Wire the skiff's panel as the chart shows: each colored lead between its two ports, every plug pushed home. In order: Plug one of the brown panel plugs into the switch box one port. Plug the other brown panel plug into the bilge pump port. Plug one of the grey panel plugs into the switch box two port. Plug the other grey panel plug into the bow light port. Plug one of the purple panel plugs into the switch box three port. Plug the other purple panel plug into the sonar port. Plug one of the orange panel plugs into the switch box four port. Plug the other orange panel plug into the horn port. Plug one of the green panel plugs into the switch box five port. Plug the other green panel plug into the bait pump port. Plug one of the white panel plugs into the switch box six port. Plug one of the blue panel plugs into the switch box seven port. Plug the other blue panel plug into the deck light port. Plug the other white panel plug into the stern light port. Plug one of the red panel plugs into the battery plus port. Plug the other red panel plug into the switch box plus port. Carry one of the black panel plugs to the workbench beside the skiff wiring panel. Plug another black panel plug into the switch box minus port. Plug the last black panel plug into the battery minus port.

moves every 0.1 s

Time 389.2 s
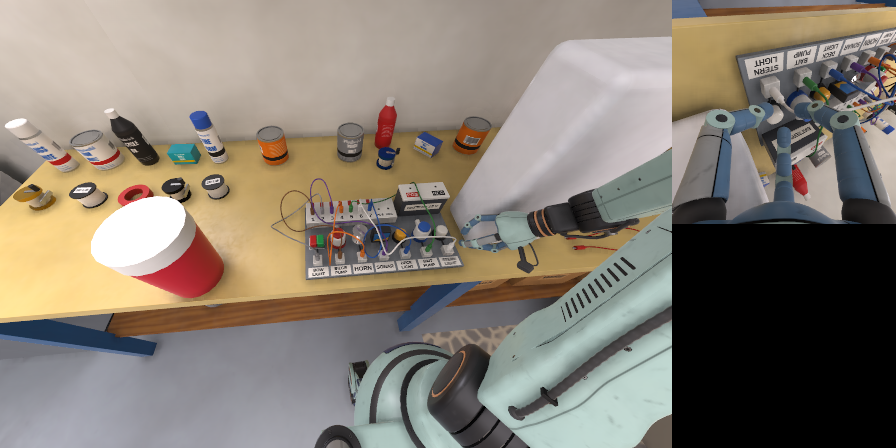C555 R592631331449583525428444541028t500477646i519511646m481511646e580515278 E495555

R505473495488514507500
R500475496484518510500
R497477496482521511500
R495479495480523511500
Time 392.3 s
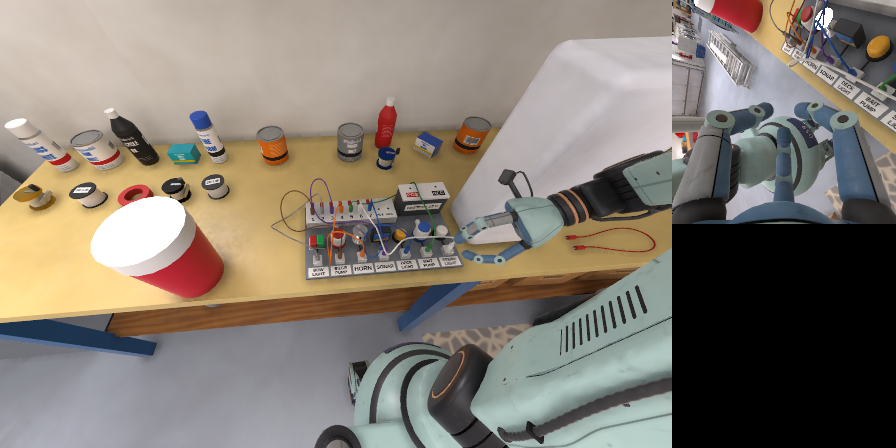C555 R566599309422562495562578505028t500477646i519511646m481511646e565507264 E495555

B499494500
B499492500
B498490500
B498487500
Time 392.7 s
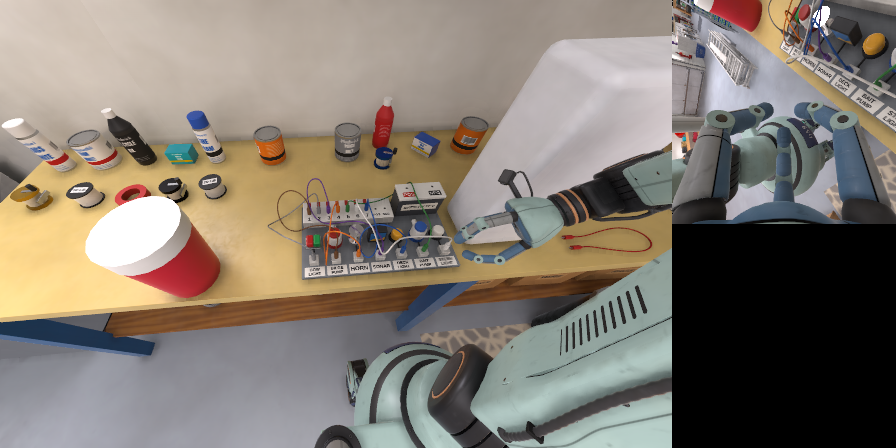C555 R566599309422562495562578505028t500477646i519511646m481511646e565507264 E495555

B498485500
B497483500
B496481501
B496479501
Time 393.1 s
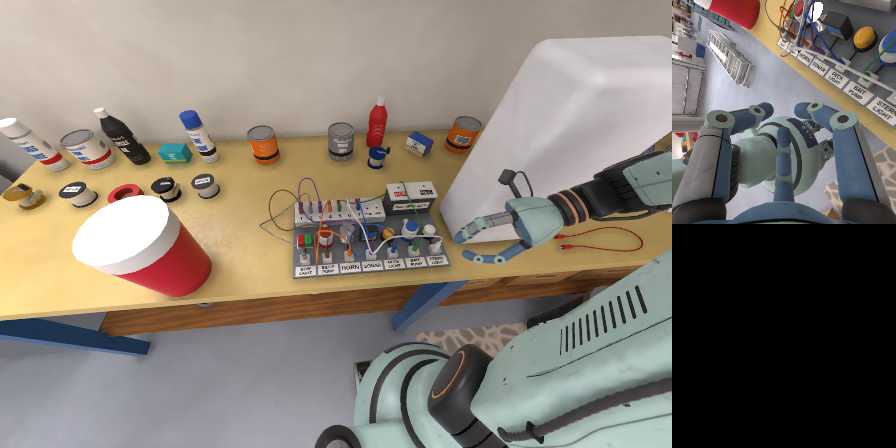C555 R566599309422562495562578505028t500477646i519511646m481511646e565507264 E495555

B496477500
B496475500
B496473500
B495471501
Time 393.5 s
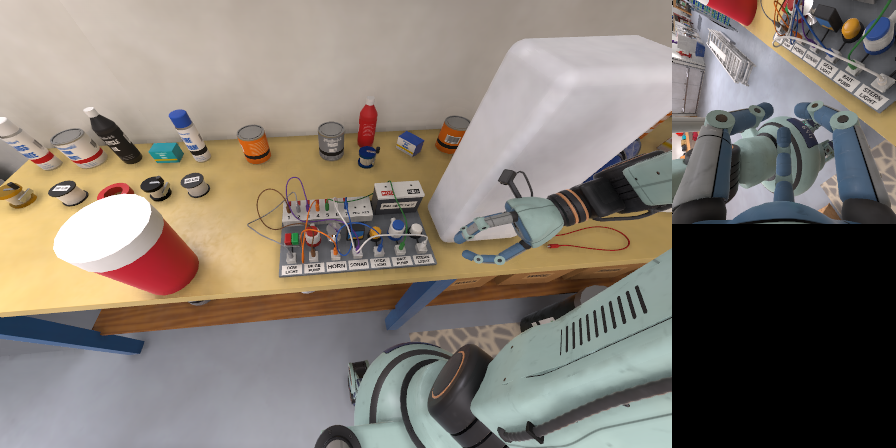C555 R566599309422562495562578505028t500477646i519511646m481511646e565507264 E495555

B495470501
B494469500
B494467500
B494465500
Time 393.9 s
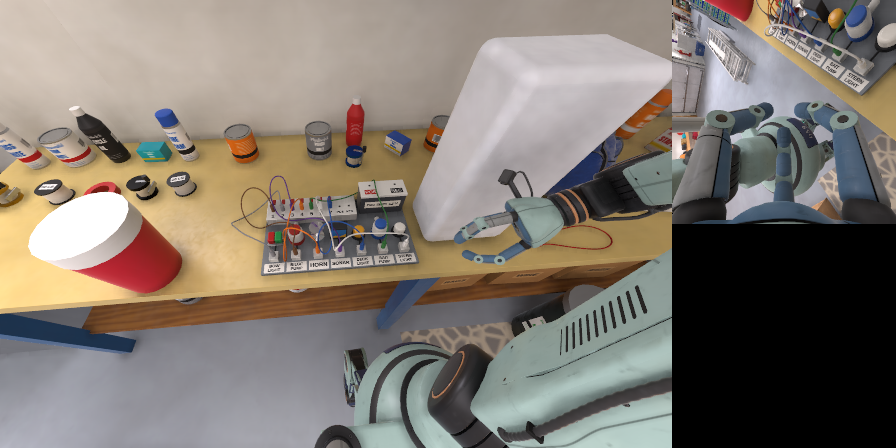C555 R566599309422562495562578505028t500477646i519511646m481511646e565507264 E495555

B494464501
B494463501
B494463501
B493462500
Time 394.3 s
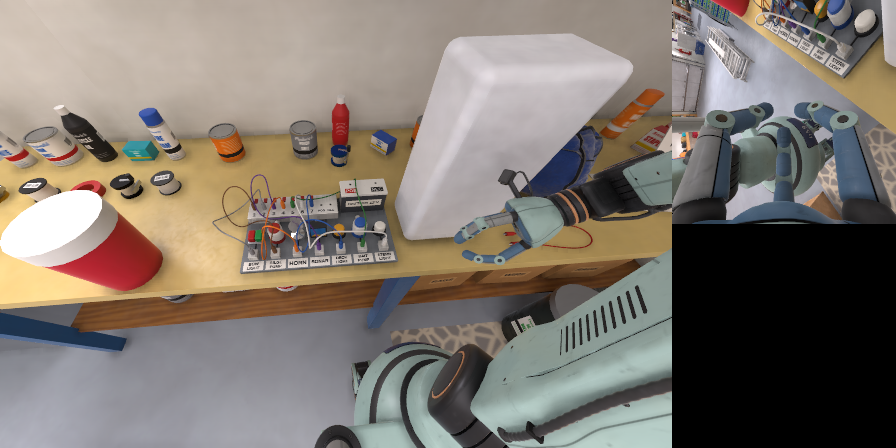C555 R566599309422562495562578505028t500477646i519511646m481511646e565507264 E495555

B493461500
B493460500
B493460501
B493460501
